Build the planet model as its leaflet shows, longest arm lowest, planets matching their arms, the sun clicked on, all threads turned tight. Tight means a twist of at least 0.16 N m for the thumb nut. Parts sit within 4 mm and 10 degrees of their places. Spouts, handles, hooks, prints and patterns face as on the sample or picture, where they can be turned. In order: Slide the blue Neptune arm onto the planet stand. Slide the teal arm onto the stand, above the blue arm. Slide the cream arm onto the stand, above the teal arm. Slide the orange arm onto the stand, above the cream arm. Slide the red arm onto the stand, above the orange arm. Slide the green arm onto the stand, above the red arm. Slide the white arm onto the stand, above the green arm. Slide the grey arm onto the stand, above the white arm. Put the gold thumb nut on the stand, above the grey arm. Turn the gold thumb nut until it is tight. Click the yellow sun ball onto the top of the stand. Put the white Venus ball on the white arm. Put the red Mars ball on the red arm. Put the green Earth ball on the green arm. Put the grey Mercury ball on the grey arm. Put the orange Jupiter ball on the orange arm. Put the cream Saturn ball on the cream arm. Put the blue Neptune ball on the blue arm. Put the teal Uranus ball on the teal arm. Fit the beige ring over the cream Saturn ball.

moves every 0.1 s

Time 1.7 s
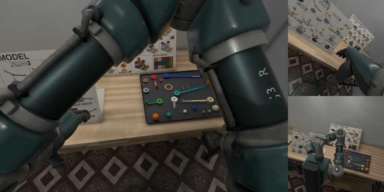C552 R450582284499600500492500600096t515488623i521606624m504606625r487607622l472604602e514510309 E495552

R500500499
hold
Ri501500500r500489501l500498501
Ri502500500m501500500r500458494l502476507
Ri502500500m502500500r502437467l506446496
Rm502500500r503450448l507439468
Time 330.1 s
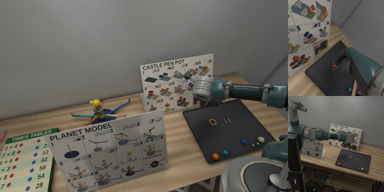C550 R571639358500600501586500551006t515536624i524556626m507557625r490540561l479540556e607557294 E476550

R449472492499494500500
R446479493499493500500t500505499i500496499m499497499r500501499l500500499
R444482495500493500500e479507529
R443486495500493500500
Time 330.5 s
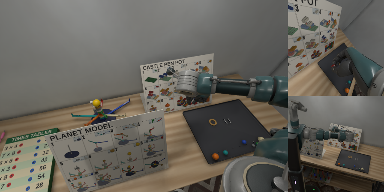C550 R550629356500600500581500559001t515538624i524554625m506555625r490541561l478540555e601560303 E476550

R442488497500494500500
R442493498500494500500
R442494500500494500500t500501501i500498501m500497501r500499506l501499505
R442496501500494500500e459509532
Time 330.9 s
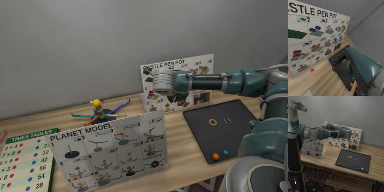C550 R527626355500600500576500565000t515540624i524553625m506554625r490541562l479539556e587565317 E476550

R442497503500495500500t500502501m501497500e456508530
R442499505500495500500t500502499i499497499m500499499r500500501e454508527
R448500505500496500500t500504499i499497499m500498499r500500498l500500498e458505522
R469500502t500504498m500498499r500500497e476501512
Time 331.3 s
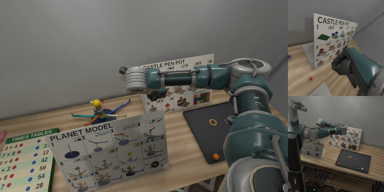C550 R505625357500600500571500570000t515541624i523551626m506552625r490540566l479539560e568568328 E476550

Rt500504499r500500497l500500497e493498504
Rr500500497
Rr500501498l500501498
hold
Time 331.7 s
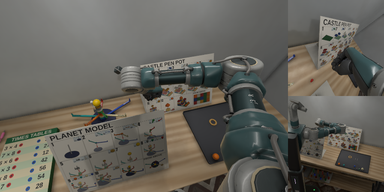C550 R503625357500600500571500571000t515542624i523551626m507551625r490540562l479539556e566567329 E476550

Rr499501499l500501499
Rt500502499i500501500m499498499
Rt499490502i502514503m499494494
Rt500475504i501532504m498486475r500500501
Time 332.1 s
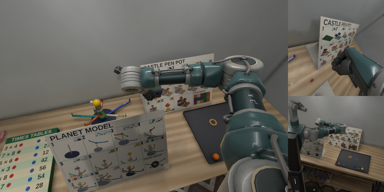C550 R503625357500600500571500571000t515540624i524554627m506550623r490541561l478540555e566567329 E476550

Rt498459501i495542500m499490460r500499503l500500502
Rt501460498i491539495m501500461r500499505l501499503
Rt501471496m501504479r500499503
Rt501484497i495514496m501502493r500500502l500499502
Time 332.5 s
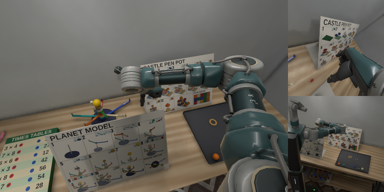C550 R503625357500600500571500571061t515495625i517599626m506542578r490540565l479539558e566567329 E476550

Rt500493498i498506498m501502496
Rl500500501
hold
R498500499500498500500t500505501i500494501
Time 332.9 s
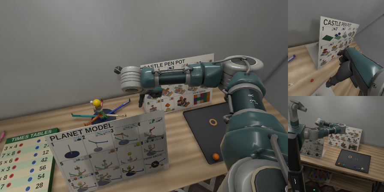C550 R503625357500600500571500571071t515488623i515605624m507544574r490540566l478539559e566567329 E476550

R496500500500493500500t500511501i500489501
R494501501500487500500t500512501i500488501
R492501502500483500500t500511499i500488494
R490502502500480500500t500510493i500487487
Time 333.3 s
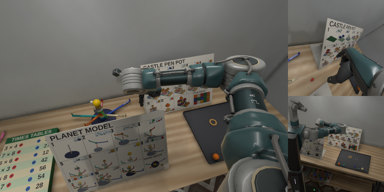C550 R501625358500600500560500580050t515501624i515590624m507544574r490540566l478539559e567567329 E476550

R489502503500479500500t500512485i500488483
R490502503500479500500t501511484i501490488
R491502503500479501500t501509489i501490495
R490502503500479501500t501511495i501490499e510494496
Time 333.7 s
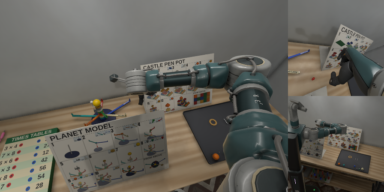C550 R497626360501600500534500594028t516516608i516574608m507544574r490540566l478539559e570566328 E476550

R490502503500479501500t501510498i501490500
R490502503500479500500t501511499i501495500
R490502502500479500500t500502500i500499500
R490502503500479500500t499497499i500499499m500500498r500500498l501500499
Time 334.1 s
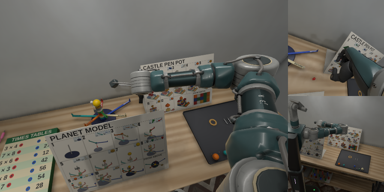C550 R493628361501600500505500600012t517528606i518566608m507544574r490540566l478539559e573564326 E476550

R490502503500480501500t500496500i500498500m499500500r501500500l501500500
R490503503500480501500t500502500r500500501
R490503502500479501500m500500501r500500501l500500501
R491503502500479500500t501504500e507495497
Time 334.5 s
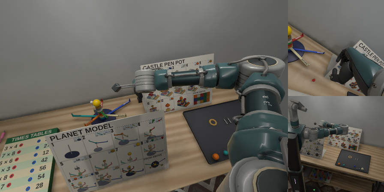C550 R489629363500600500477500597013t517526606i518564608m506543574r490540566l479539560e576564325 E476550

R492503502500479500500t500501500i500498500
R491502502500479501500t500501499i500497499m500500498r500500498l500500498
R492503502500479501500t500499500i500499500m500500501r499500500l500500499
R493504502500479501500t500502500i500501500m500500501r500500501l500500501
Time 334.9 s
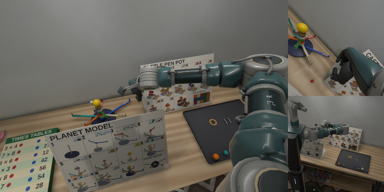C550 R486630364500600500449500586010t517528606i518562607m506543573r490540565l479539559e578562324 E476550

R494504501500480500500r500500501l500500501
R494504501500480500500
R494504500500479500500
R495505500500480501500
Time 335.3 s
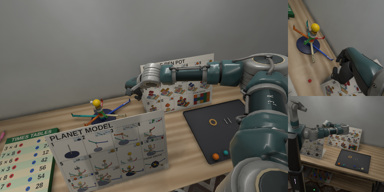C550 R483632365501600500427500569009t517530606i518564608m506543574r490540566l478539560e578562324 E476550

R496505500500482501500e498495502
R496508500500486500500
R495514499499488500500
R497524495498488501500
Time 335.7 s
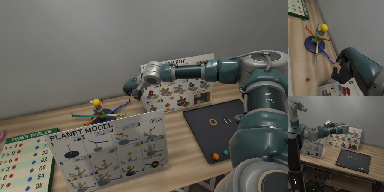C550 R482635366500600500414500552009t517530606i518564608m506543574r490540566l478539560e576561325 E476550

R503534492498487501500
R508539490498487501500
R510541488498487501500
R508535489498489501500
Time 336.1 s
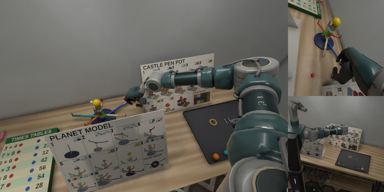C550 R484650363499600497407500536009t517530606i518564608m506543574r490540566l478539560e575567325 E476550

R506526491499491501500
R503515495499494501500
R502507497
R500501498
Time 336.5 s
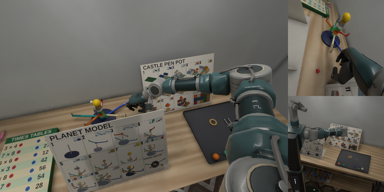C550 R486658361498600495404500527009t517530606i518564608m506543574r490540566l478539560e574571324 E476550

hold
hold
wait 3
R502505495e500499500
R504510492
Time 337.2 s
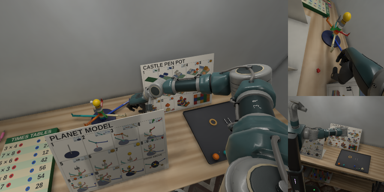C550 R486659360498600495404500527009t517530606i518564608m506543574r490540566l478539560e574571324 E476550

R506515489
R506516488
R506517487
R506516488
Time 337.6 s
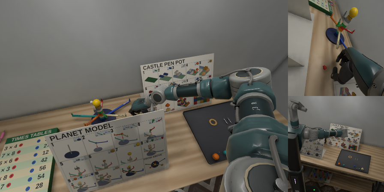C550 R489666356498600495404500527009t517530606i518564608m506543574r490540566l478539560e575573323 E476550

R506515489
R505513490
R502508493
hold
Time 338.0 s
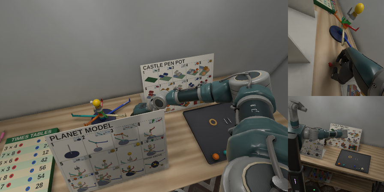C550 R491671353498600495404500527009t517530606i518564608m506543574r490540566l478539560e576575322 E476550

hold
hold
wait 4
Re505511493
Re508519488
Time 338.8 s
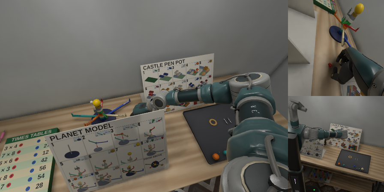C550 R490670353498600495404500527009t517530606i518564608m506543574r490540566l478539560e576576321 E476550

Re509522486
Re507522486
R499499499e506521486
Re504522486
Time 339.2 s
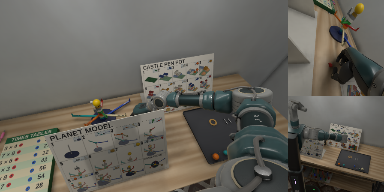C550 R491670354498600495404500527009t517530606i518564608m506543574r490540566l478539560e579585316 E476550

Re503522486
R499499498e502523485
R498499498501499500500e500523484
Re499523484
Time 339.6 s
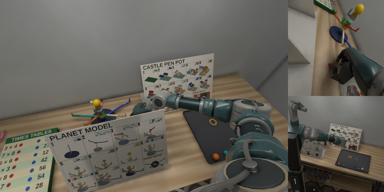C550 R490670353498600495404500527009t517530606i518564608m506543574r490540566l478539560e580594310 E476550

Re497524483
R499499499e496525483
Re494525482
Re492526481
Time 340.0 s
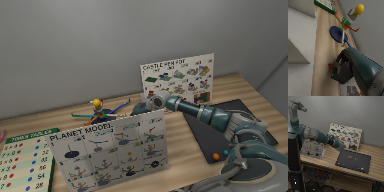C550 R491670353498600495404500527009t517530606i518564608m506543574r490540566l478539560e579603303 E476550

R498499499e489527480
Re486527480
R498499500e484527480
Re481526479
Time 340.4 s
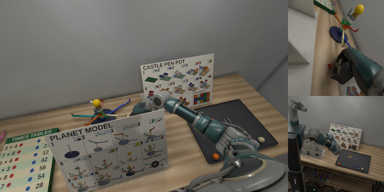C550 R490670354498600495404500527009t517530606i518564608m506543574r490540566l478539560e574614295 E476550

Re483521483
R500499499
hold
hold
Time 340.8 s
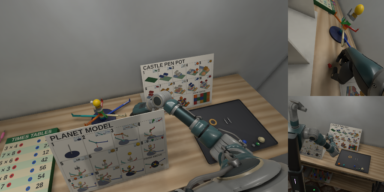C550 R491671354499600495404500527009t517530606i518564608m506543574r490540566l478539560e570620291 E476550

hold
R501501494
R503503489
R505507488
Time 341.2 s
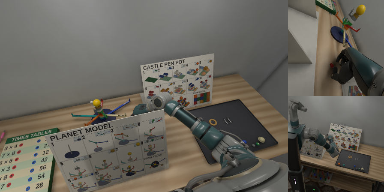C550 R492671351499600495404500527009t517530606i518564608m506543574r490540566l478539560e571620290 E476550

R504508492
R501509496
R499509498
R499506498
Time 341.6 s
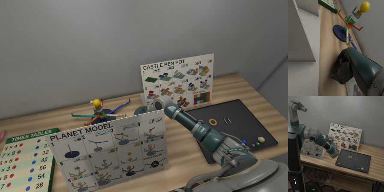C550 R492675350499600495404500527009t517530606i518564608m506543574r490540566l478539560e571620288 E476550

hold
hold
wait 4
R500500499t500505500i500495500
hold
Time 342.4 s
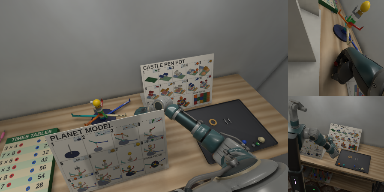C550 R492675350499600495404500527007t517531606i518563608m506543574r490540566l478539560e571620288 E476550

Ri500495500
Ri501495500
Rt500498499i500499499
Rt501499499i501498499m500500498r500500498l501500498
